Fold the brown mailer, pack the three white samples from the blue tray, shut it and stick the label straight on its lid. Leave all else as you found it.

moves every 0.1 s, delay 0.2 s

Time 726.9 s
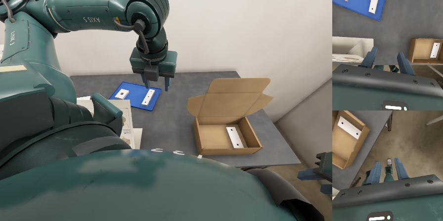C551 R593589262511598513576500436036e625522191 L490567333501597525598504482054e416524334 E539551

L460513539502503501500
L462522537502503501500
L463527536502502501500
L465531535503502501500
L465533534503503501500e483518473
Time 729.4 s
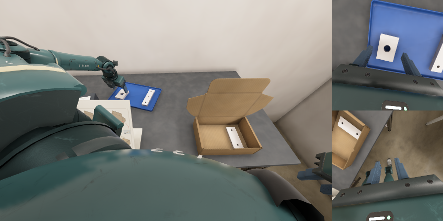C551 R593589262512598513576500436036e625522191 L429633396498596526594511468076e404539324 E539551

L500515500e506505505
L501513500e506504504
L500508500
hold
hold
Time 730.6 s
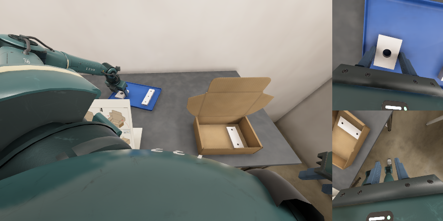C551 R593588262512598513576500436036e625522191 L429640396498596526594511468056e407540327 E539551

L500500500500500500490
L500500500500500500490
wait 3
L501485497
L501469495
L501455495e479495479
L502450496e482496480
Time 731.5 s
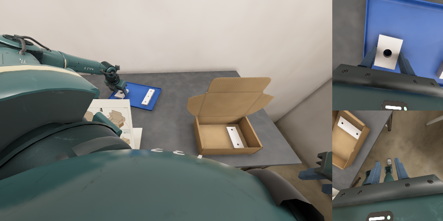C551 R593588262512598513576500436036e625522190 L429636395498596526594511468055e406539326 E539551

L508448492500499500500e483497480
L515451484499498500500e485499482
L523457476499497500500
L529463470499497500500
L533466468500497500500
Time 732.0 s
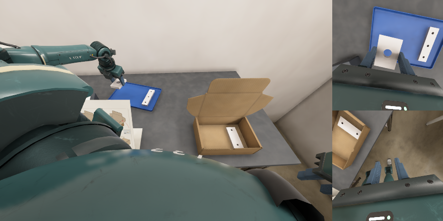C551 R593589262512598513576500436036e625522191 L435609389498596526595510470055e395539314 E539551

L534468466
L535469466499498500500
L535469465499497500500
L535469466499497500500
L535469466499497500500
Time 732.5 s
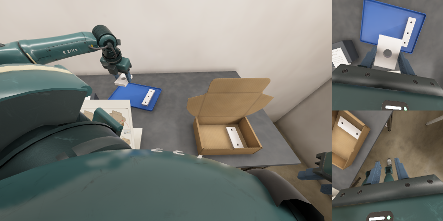C551 R593589262512598513576500436036e625522191 L450593374496596527596511474055e394538311 E539551

L535469466
L535470466499498500500
L535470465499497500500
L536471465499497500500
L537473464499497500500
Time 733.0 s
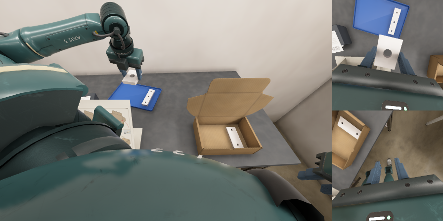C551 R593589262512598513576500436036e625522191 L469575354495596526597511480055e401536321 E539551

L538479463499498500500e536482531
L539491461499498500500e540480530
L540503460499497500500e546480529
L540514461499497500500
L540521462499497500500
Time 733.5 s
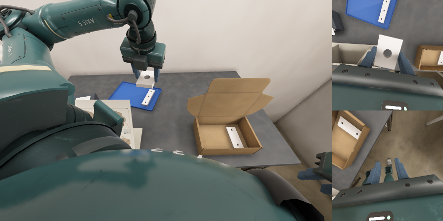C551 R593589262512598513576500436036e625522191 L489567335493596526598511485055e420527336 E539551

L538525463
L538526465499498499500
L541528469499497499500e566500512
L543528474499497500500
L546528482499497500500
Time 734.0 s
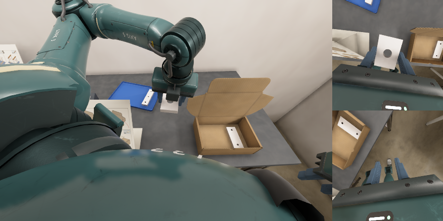C551 R593588262512598513576499436036e625522191 L507578318492596526599511489055e445524346 E539551

L550528490499497499500
L551527498500497499500
L551526502500498499500
L551526504500498499500
L552526505500498499500
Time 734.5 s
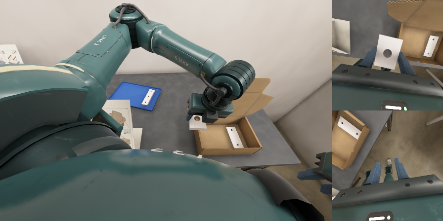C551 R593589262512598513576500436036e625522191 L534594312491596525599511495055e481531345 E539551

L552526505500497499500
L552527505
L550528505500498500500
L546531505500498499500
L532537504500498499500
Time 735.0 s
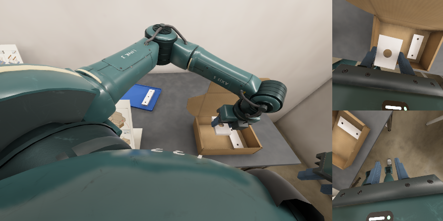C551 R593589262512598513576500436036e625522191 L560608314489596524599511499055e501539336 E539551

L516544503
L505547503
L501547504
L501538503
L501528502
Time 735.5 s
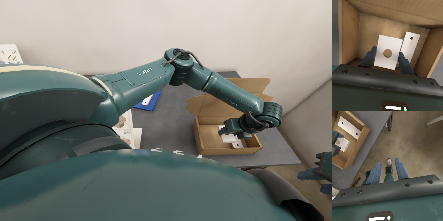C551 R593589262512598513576500436036e625522191 L569629316489596524599511501055e509552329 E539551

L500521501
L500517500
L500510500
hold
hold
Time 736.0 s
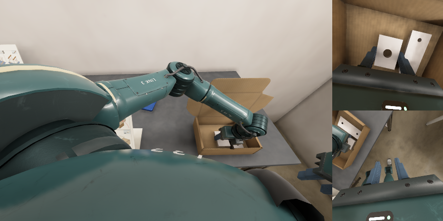C551 R593589262512598513576500436036e625522191 L569640316490596524599510501055e510557326 E539551

hold
L500500500500500500510
L500500500500500500509
hold
hold
L500494500
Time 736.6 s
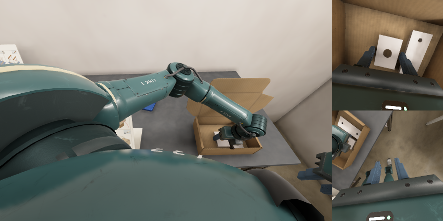C551 R593589262512598513576500436036e625522191 L569640316490596524599510501064e510558326 E539551

L500483500
L500470500
L499460498
L496453497
L489450497
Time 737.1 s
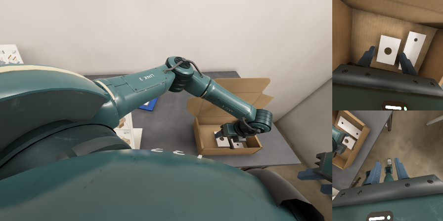C551 R593589262512598513576500436036e625522191 L569629316490597524599510501064e509552329 E539551

L478454496499501500500
L465462496499502500500
L456469497499503500500
L452472496498503500500
L451473496498502500500
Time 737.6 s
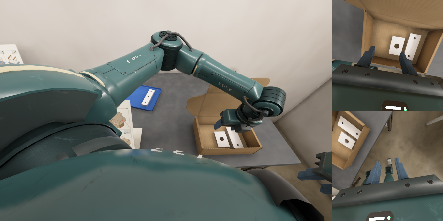C551 R593589262511598513576500436036e625522191 L556607314492597524600509498064e497539339 E539551

L451473496499502500500
L451472496499503500500
L451472495498503500500
L452472498498502500500
L453473502499502500500
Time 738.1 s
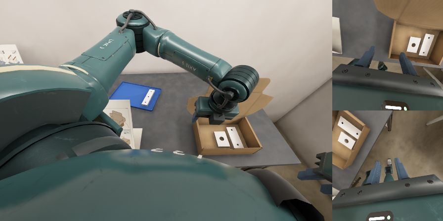C551 R593589262511598513576500436036e625522191 L531592312495598521599507493064e475531346 E539551

L455473511499503500500
L460472521498503500500e439490496
L465476532498503500500e437494491
L470483541498503500500e440500487
L473495546499503500500
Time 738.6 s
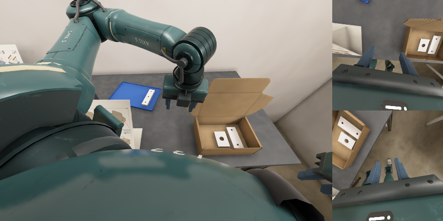C551 R593589262511598513576500436036e625522191 L511579318497598520599506488064e452526347 E539551

L475507547499503500500
L476518546499503499500
L477525544499502499500
L477528542499502499500
L478529541499503500500
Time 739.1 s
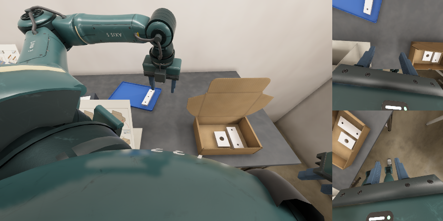C551 R593588262512598513576500436036e625522191 L497581341499599517598504483064e425530339 E539551

L478530542499503499500
L478530542500503499500
L478529542500502499500
L478529542499502499500
L478530542499502499500
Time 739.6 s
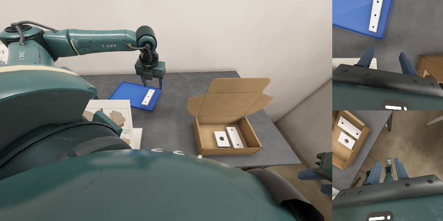C551 R593588262512598513576500436036e625522191 L484598365501599514597502477064e413536332 E539551

L478530541500503499500
L481533537500503499500
L484539532499503499500e510503508
L490533522
L496516511
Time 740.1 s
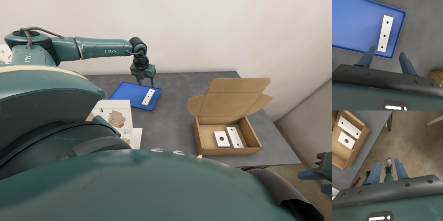C551 R593588262512598513576500436036e625522191 L474613383503599512596500473064e414539333 E539551

hold
L501500499
hold
hold
L501516502500500500494
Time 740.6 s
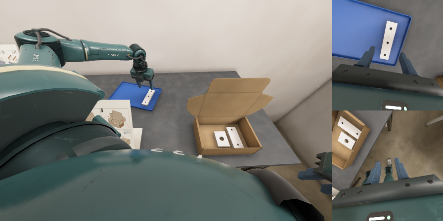C551 R593589262512598513576500436036e625522191 L472619388503599512596500472064e416540335 E539551

L502531504
L502537504
L502534504
L501526502
L501519501
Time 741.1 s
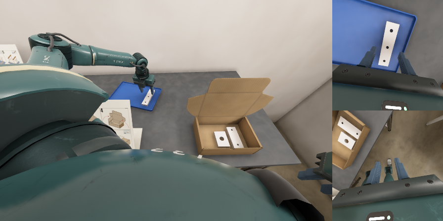C551 R593589262512598513576500436036e625522191 L472631389503599511596500472058e420542337 E539551

L500515500
L501514500
L500509500
hold
hold
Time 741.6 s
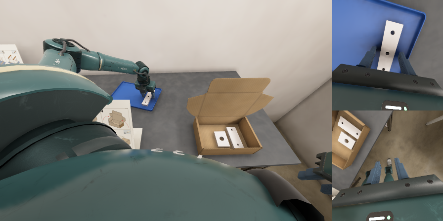C551 R593589262512598513576500436036e625522191 L473641389503599512596500472058e425546339 E539551

hold
L500500500500499500460
L500500500500499500460
L500500500500500500460
L500500500500501500460
L500500500500500500460
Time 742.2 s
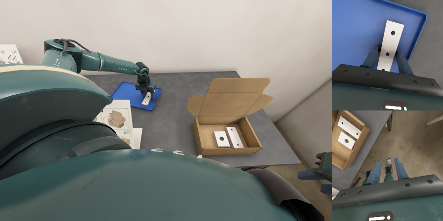C551 R593589262512598513576500436036e625522191 L473641389503599512596500473041e425547339 E539551

hold
hold
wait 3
L499485499
L499470498
L499457498
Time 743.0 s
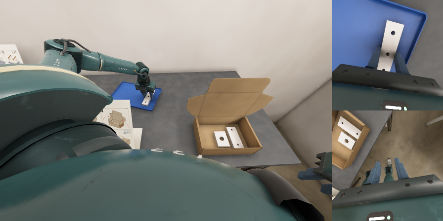C551 R593589262512598513576500436036e625522191 L472641389503599512596500473036e424546338 E539551

L500454497
L503452492500499500500
L508452485499498500500
L513456475499498500500
L517463467500498500500
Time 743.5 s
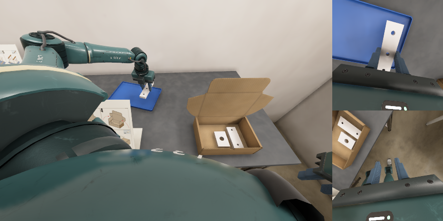C551 R593589262512598513576500436036e625522191 L473618386503599512596500474036e415539334 E539551

L520467461500497500500
L522470460499497500500
L522472459499497500500
Re500500500 L522472458499497500500e505492504
L522471459500497500500
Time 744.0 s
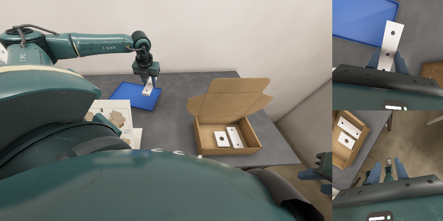C551 R593589262512598513576500436036e625522191 L483599368503599512598500478036e413537332 E539551

L522471459499497500500
L523471458499498501500
L523471458499497501500
L523472458500497500500
L522473458499497500500
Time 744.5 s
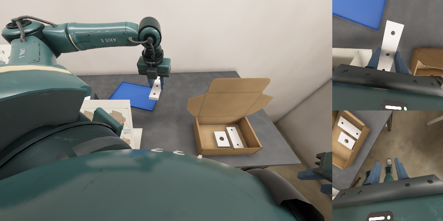C551 R593589262512598513576500436036e625522191 L494584347502599512599500483036e420532337 E539551

L523480456499497500500e533482514
L524489456499497500500
L524506457500498500500
L525522461499498500500
L528532468499497500500
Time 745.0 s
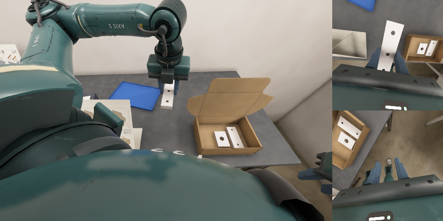C551 R593588262512598513576500436036e625522191 L506574325501599513599500489036e437525344 E539551

L534534478499496499500
L540534488500497499500
L543533496500497499500
L545532502500497499500
L545532505500497499500
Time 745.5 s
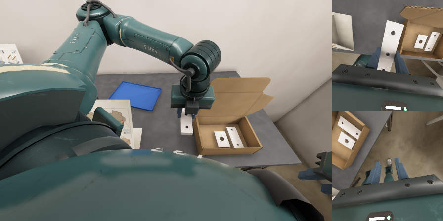C551 R593588262512598513576500436036e625522191 L521588312500599512600500494036e459529348 E539551

L545532506500497499500
L544532507
L540534508500498500500e534517490
L534537510500498499500e528516490
L522539514e515519493
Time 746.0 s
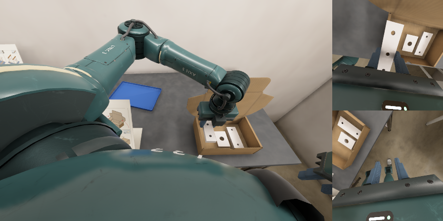C551 R593588262512598513576500436036e625522191 L544605314500599512600500499036e480538345 E539551

L509542515
L502544512
L500544508500500500500
L500535504
L500525502
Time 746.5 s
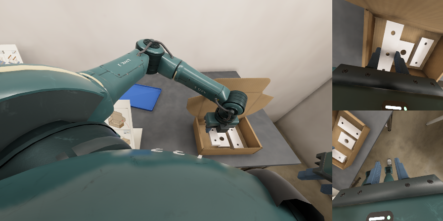C551 R593589262512598513576500436036e625522191 L553627319500599512600500501036e488549342 E539551

L500518501
L500515500
L500509500
hold
hold
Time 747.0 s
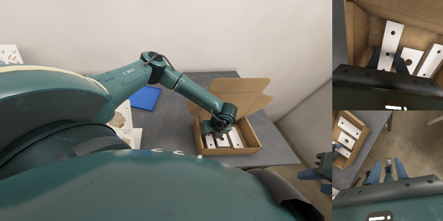C551 R593589262512598513576500436036e625522191 L553641320500599512600500501036e489557339 E539551

R502495502500506504509 L500500500500500500510
R505490504499512509500 L500498500
R507487505499515512500 L500488500
R506487505499515511500 L500476500
R506487506499515511500 L499464499
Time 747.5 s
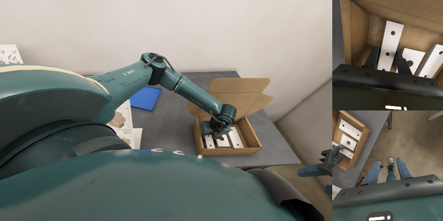C551 R594587263507599512571504429045e625522190 L553641320500599512600500501046e489557339 E539551

R506487506499515511500 L498456498
R506487505499515511500 L493451496
R506487505499515511500 L485450494
R506487506499515511500 L472456492
R506487506499515511500 L461464491
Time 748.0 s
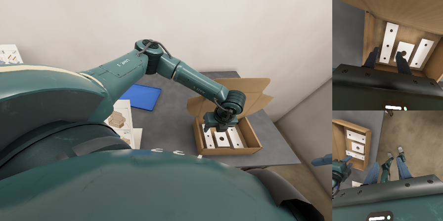C551 R598579266488599511545515412045e624523187 L551619319500599512600500501046e484544344 E539551

R506487506499515511500 L456468490
R506487507499515511500 L454468491499499500500
R507487507499515511500 L456467494497497499500
R507486507499515511500 L459465498493494498500e450483501
R506486506499515511500 L469466505490490496500e447487498
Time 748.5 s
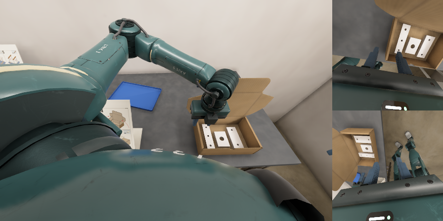C551 R601573269473595514519520404045e624523186 L534602315501599512600499501046e470536347 E539551

R506486506499515511500 L478469510487488494500e448493494
R507487507499515511500 L486473513486487494500e456496492
R507487508499515511500e499497498 L492475514486487494500
R507486507499515511500 L495477515486487494500
R507485507499515511500 L496478516486487494500
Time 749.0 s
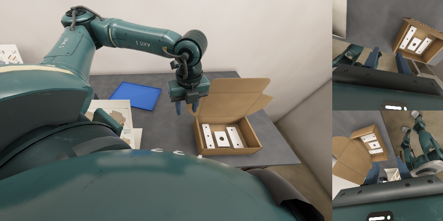C551 R604565273458588523485518403045e624523185 L519584318510599493597492522046e440530345 E539551

R507486507499515511500 L497478516486487493500
R508487508499515511500 L497478516487487493500
R508487508499515511500 L497478516487487494500
R508486507499515511500 L497478516487487494500
R508486507499515511500 L497477516486487493500
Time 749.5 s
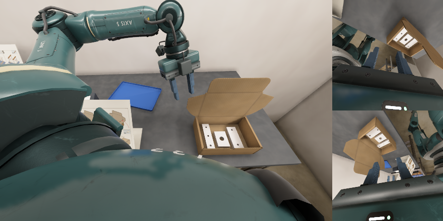C551 R608557277448579534456510411045e624523184 L516572327526593473588489546046e427532341 E539551

R507487507499514510500 L497476517486487493500
R504492505500509506500 L497477517487487494500
R502497502 L497477517487488494500
L497477517486487493500
R500500500500500500500 L497478516487488494500
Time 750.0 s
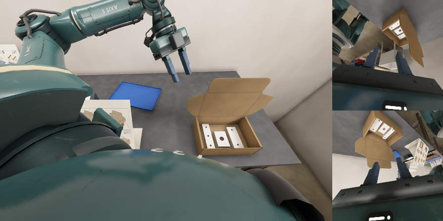C551 R611551280445571545437500422045e624523183 L515560335544581460573494568046e420533337 E539551

L498486510492492496500
L499495504
hold
hold
hold
